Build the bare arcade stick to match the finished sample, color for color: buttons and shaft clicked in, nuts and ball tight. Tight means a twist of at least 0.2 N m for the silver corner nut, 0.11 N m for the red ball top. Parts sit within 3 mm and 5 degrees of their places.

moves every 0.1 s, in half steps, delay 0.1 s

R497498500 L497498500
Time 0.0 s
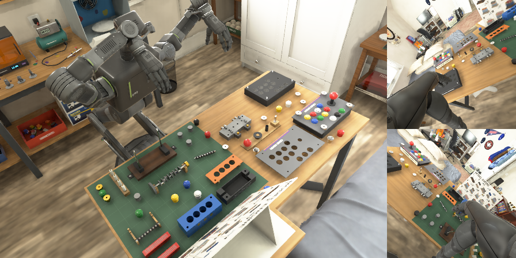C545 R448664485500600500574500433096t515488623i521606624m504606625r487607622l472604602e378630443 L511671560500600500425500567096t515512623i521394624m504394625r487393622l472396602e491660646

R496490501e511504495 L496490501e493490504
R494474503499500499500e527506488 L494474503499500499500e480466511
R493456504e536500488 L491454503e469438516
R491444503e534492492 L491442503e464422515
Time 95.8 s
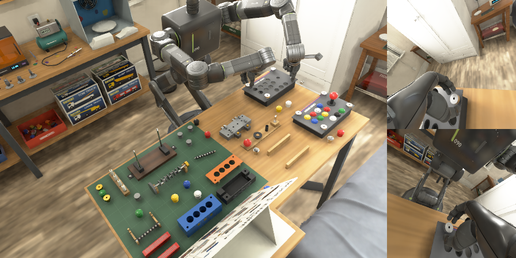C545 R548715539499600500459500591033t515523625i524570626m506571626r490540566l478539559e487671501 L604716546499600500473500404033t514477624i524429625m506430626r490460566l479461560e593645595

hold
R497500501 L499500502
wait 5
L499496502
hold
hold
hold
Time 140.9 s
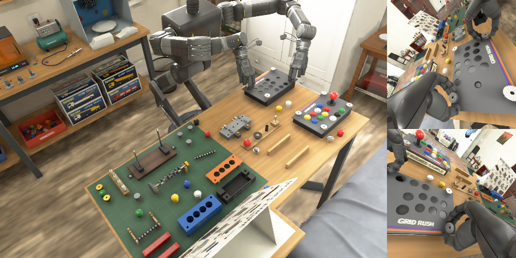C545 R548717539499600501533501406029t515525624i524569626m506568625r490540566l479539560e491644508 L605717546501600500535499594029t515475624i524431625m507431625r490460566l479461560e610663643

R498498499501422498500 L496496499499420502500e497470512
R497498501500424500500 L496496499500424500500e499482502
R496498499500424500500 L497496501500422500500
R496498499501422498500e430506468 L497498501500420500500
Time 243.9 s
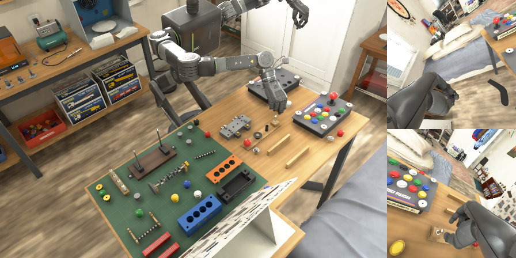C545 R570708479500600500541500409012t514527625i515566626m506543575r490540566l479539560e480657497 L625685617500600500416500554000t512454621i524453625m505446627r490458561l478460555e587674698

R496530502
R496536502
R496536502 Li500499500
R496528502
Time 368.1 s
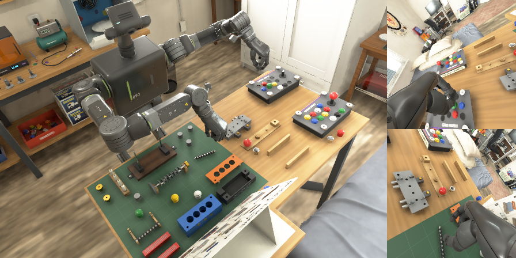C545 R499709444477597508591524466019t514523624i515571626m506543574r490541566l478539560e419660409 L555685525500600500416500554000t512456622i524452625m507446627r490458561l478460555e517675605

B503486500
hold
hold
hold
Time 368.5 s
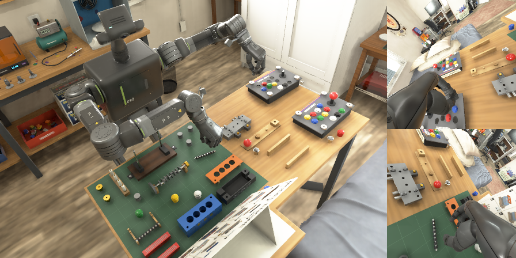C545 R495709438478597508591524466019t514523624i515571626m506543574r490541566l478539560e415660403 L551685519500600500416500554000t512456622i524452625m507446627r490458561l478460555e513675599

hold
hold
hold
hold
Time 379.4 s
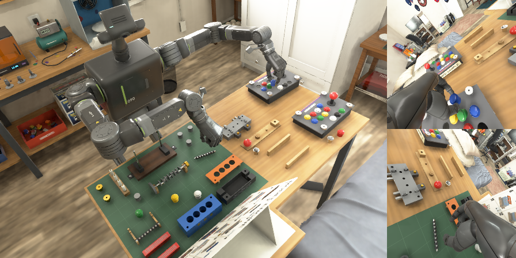C545 R495709439477597508591524466019t514523624i515571626m506543574r490541566l478539560e415660403 L577706531500600499437501578012t515472624i515435626m507455565r490459557l478459552e508675604

L518506594
L517508586
L513510574
L511508556
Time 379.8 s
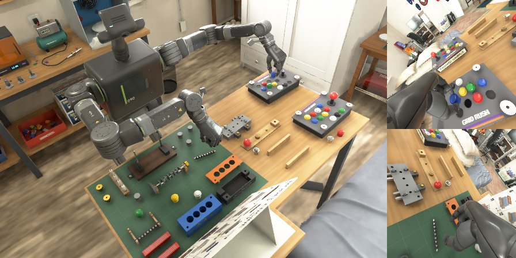C545 R495709439477597508591524466019t514523624i515571626m506543574r490541566l478539560e414660403 L581708550500600499437500578012t515472624i515435626m507455565r490459557l478459552e503680607

L505506535
hold
hold
hold
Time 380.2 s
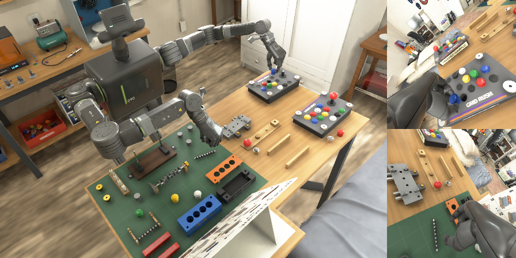C545 R495709439477597508591524466019t514523624i515571626m506543574r490541566l478539560e414660403 L583710558500600499437501578012t515472624i515435626m507455565r490459557l478459552e501680609

hold
hold
L498496499
hold
L498496499
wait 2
L494498491
L488498482
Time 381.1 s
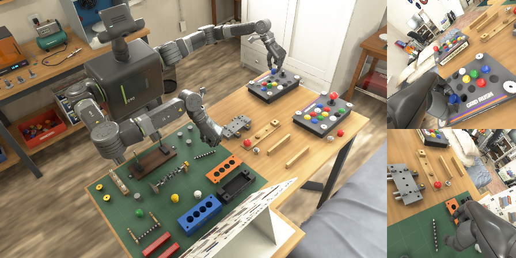C545 R495709439477597508591524466019t514523624i515571626m506543574r490541566l478539560e414660403 L583710558500600500437500577012t515472624i515435626m507455565r490459557l478459552e501680608

L488496482
L490496486
hold
hold
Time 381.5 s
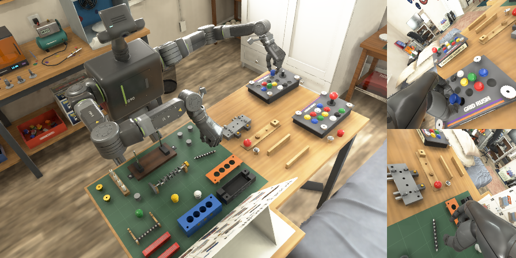C545 R495709439477597508591524466019t514523624i515571626m506543574r490541566l478539560e414660403 L582710555500600500437500577012t515472624i515435626m507455565r490459557l478459552e501680609

hold
L497508501500498500500
L496516502
L496520502498500499500
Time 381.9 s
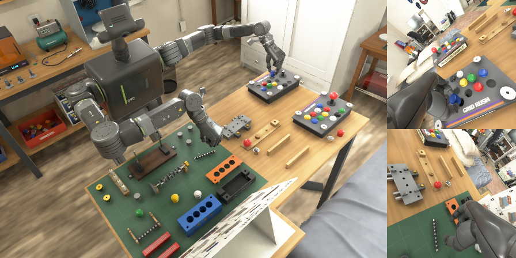C545 R495709439477597508591524466019t514523624i515571626m506543574r490541566l478539560e414660403 L581711554500600500436500577012t515472624i515435626m507455565r490459557l478459552e501680609

L498514499
L498510499
L499504502e502510497
L496502502e498510499
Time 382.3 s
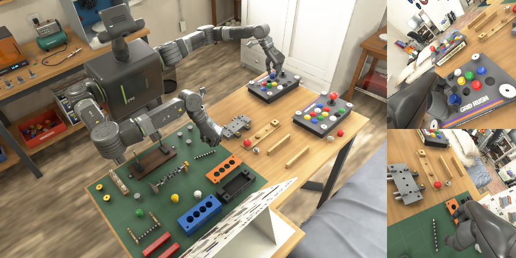C545 R495709439477597508591524466019t514523624i515571626m506543574r490541566l478539560e414660403 L581715554500600499437501577012t515472624i515435626m507455565r490459557l478459552e500681609

L494502501
L496502499
L497502498
L499500497
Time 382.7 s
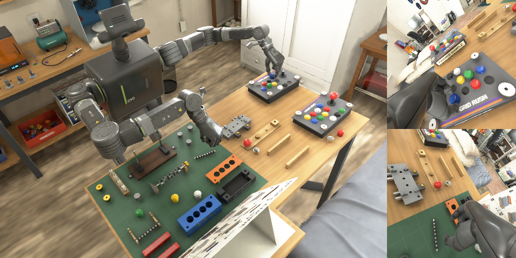C545 R495709439477597508591524466019t514523624i515571626m506543574r490541566l478539560e414660403 L581716555500600499436501577012t515472624i515435626m507455565r490459557l478459552e499682609

L501500498
L500502500
L497502501
hold
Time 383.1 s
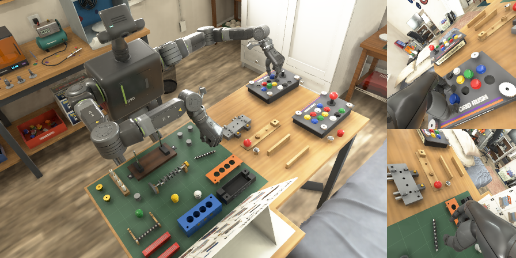C545 R495709439477597508591524466019t514523624i515571626m506543574r490541566l478539560e414660403 L581717555500600499436501577012t515473624i515435626m507455565r490459557l478459552e500682609

hold
hold
Lt501495499i501506498r500499500
Lt500499500i500501500r500499500
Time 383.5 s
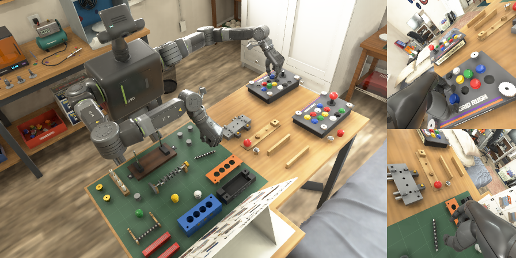C545 R495709439477597508591524466019t514523624i515571626m506543574r490541566l478539560e414660403 L581717555500600499436501577012t515473624i515435626m507455565r490459557l478459552e499682609

Lt500501500i500499500r500501500
Lt500501500i500498500r500501500
Lt500502500i500498500
Lt500502500i500498500
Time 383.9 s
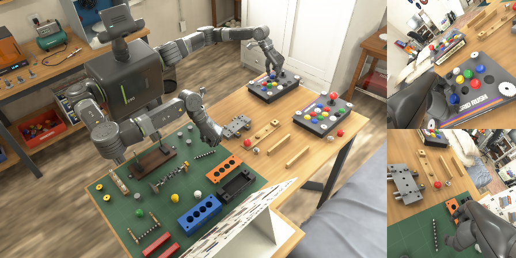C545 R495709439477597508591524466019t514523624i515571626m506543574r490541566l478539560e414660403 L581717555500600499436501577015t515474625i515433626m507455565r490459558l478459552e499682609

Lt500504500i500495500m500500502r500500502l500500502
Lt500502500i500496500m500501505r500501504l501502503
Lm500500504l501502503
Li500500499m500500506l500501502
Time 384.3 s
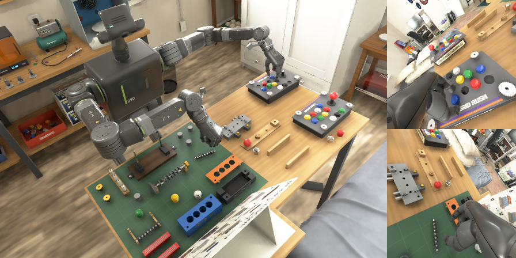C545 R495709439477597508591524466019t514523624i515571626m506543574r490541566l478539560e414660403 L581717555500600499436501577020t514477625i515428626m507456568r491460561l479460555e499682609

L497494501502500501500m500500502r500500502l500500502
L498484499505500503500m500500502
L497474501509500508500m500500502r500500502l500500502
L492470504515500513500r500500502
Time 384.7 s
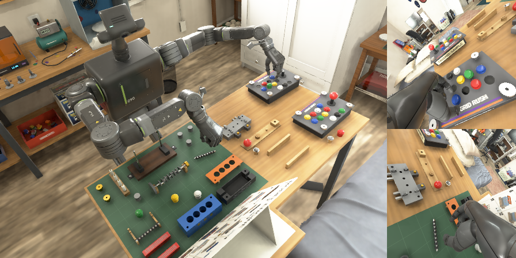C545 R495709439477597508591524466019t514523624i515571626m506543574r490541566l478539560e414660403 L581715555499600501436498577020t514477625i515429625m507456572r491460563l479461557e500681609

L489472509520500516500l500500502
L485482514522500517500m500500501r500500502
L484494516519500515500
L488506511510500509500
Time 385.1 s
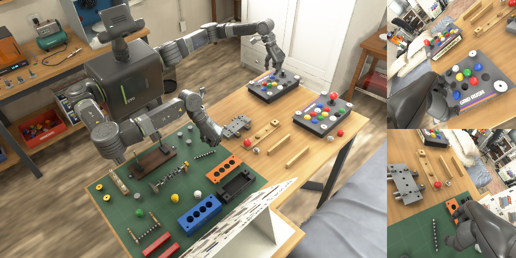C545 R495709439477597508591524466019t514523624i515571626m506543574r490541566l478539560e414660403 L579711557488598514438481576020t514477625i515429625m507456574r491460565l478461559e505676606

L493516507
L495518504
L496516502
L496516502i500500501
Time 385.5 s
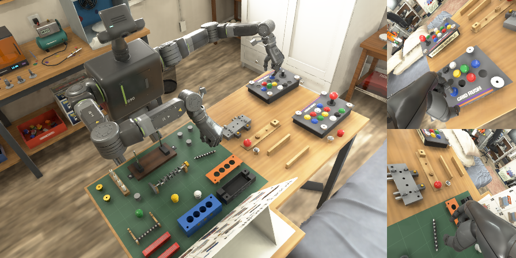C545 R495709439477597508591524466019t514523624i515571626m506543574r490541566l478539560e414660403 L578714559485597517438478575019t514477625i515430625m507456574r491460566l478461559e505676606

L496516502
hold
Li500496502
hold
Li500494502
Li500494501
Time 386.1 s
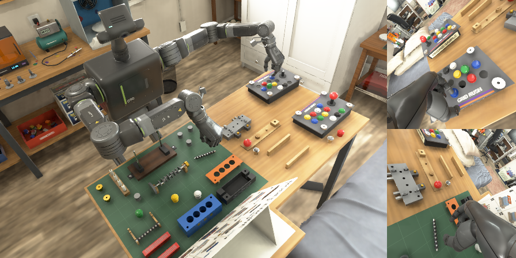C545 R495709439477597508591524466019t514523624i515571626m506543574r490541566l478539560e415660403 L578714558487598516438479575018t514477625i515433625m507456574r491460566l478461559e505676606

L494504506
L494490506502498504500i500493501
L496480499498488503500
L495470489492476502500e497508501
L492468476487466501500i500502500
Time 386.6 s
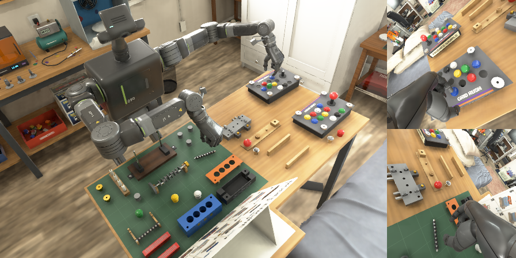C545 R496709439477597508591524466019t514523624i515571626m506543574r490541566l478539560e415660403 L578713559484598515436478573021t514477625i515426626m507456574r491460566l478461559e505676606

L490468462484464499500i500504499
L489472452484464499500
L488478446484464499500
L489484444483464496500
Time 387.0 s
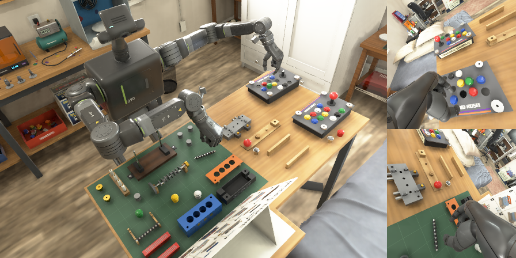C545 R495709439477597508591524466019t514523624i515571626m506543574r490541566l478539560e414660403 L576707551482598501420485558019t514477625i515429625m507456574r491460566l478461559e504677607

L490490450483466496500
L489496459484466494500e493510503
L488500468484464494500
L491502477486464493500
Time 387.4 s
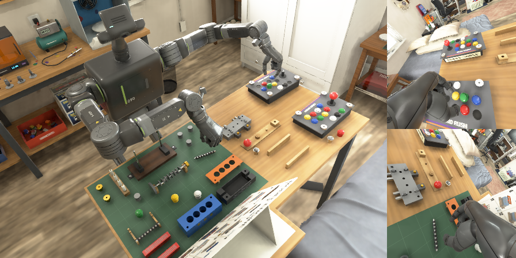C545 R495709439477597508591524466019t514523624i515571626m506543574r490541566l478539560e415660403 L575705541487598486408493537019t514477625i515430625m507456574r491460566l478461559e503678608

L493506486486466493500
L494504494489476495500
hold
hold
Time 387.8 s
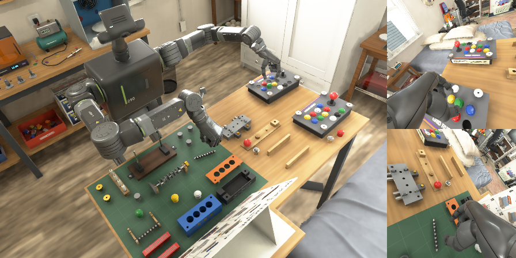C545 R495709439477597508591524466019t514523624i515571626m506543574r490541566l478539560e415660403 L574706537495597475401500516019t514477625i515430625m507456574r491460566l478461559e500679609

L498498499
hold
L498502499500502500500
L497512501501508498500
L497522501501512498500
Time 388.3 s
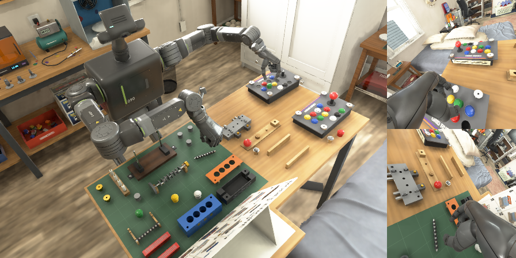C545 R495709439477597508591524466019t514523624i515571626m506543574r490541566l478539560e415660403 L574707537496597474401500515019t514477625i515430625m507456574r491460566l478461559e500679609

L497532501
L497534501e494510501
L497528501
L497520501
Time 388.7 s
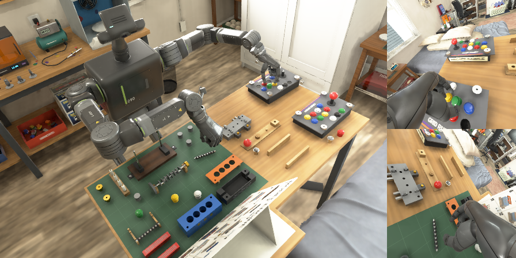C545 R495709439477597508591524466019t514523624i515571626m506543574r490541566l478539560e415660403 L574713537495597475402500520019t514477625i515430625m507456574r491460566l478461559e499680610

L497514501
L497508501
L498502499
hold
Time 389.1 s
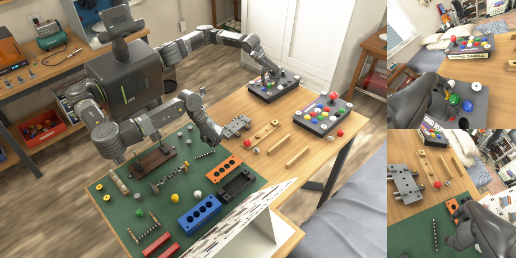C545 R495709439477597508591524466019t514523624i515571626m506543574r490541566l478539560e415660403 L574717537495597475402500521019t514477625i515430625m507456574r491460566l478461559e498681610

hold
hold
Lt501495500i500504500
Lt501494500
Li500505500
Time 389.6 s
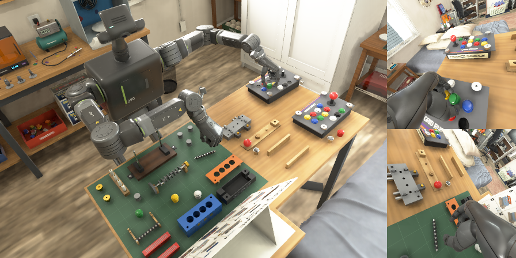C545 R495709439477597508591524466019t514523624i515571626m506543574r490541566l478539560e415660403 L574717537495597475402500520016t515475625i515432625m507456574r491460566l478461559e498681610

Li500505500
Lt500496499i500503499
Lt500492498i501507498m500500497r499500498l501500498
L497492501r500500497
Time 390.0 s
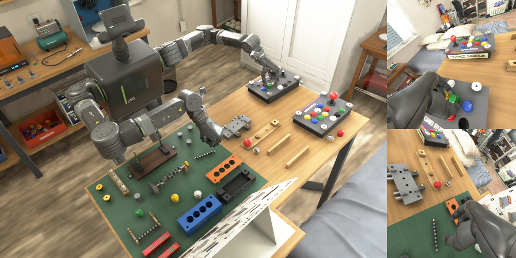C545 R495709439477597508591524466019t514523624i515571626m506543574r490541566l478539560e415660403 L574717537495597475402500520013t515473625i515433625m507456574r491460566l478461559e498681610

L497482501t500492498i501507498m500500497r500500497l501500497
L497474501m500500497r500500497
L498472499m500500497r500500497l500500498
L498474496506500499500m500500497r500500497l500500498
